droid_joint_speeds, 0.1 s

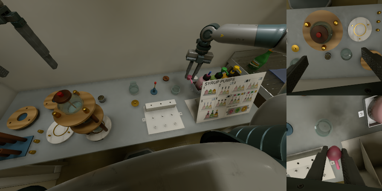R joints 107 68 -116 105 -79 82 63, 514 -444 1005, -12 8 -99, -50 -87 -1, 32. L joints 131 51 -99 118 -57 98 -113, 454 258 1281, 0 0 -100, 0 100 0, 128. Torso joints 773. Base. Head -15 55. Camera 124 -20 1487, 55 -15 -82, -26 -97 0

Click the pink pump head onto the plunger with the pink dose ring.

[0.06, 0.17, 0.10, -0.50, 0.03, 0.33, -0.67, 0.82, 0.00, 0.00, 0.00, 0.00, 0.00, 0.00, 0.00, 0.00, 0.000, 0.000, 0.000, 0.00, 0.00, 0.00]
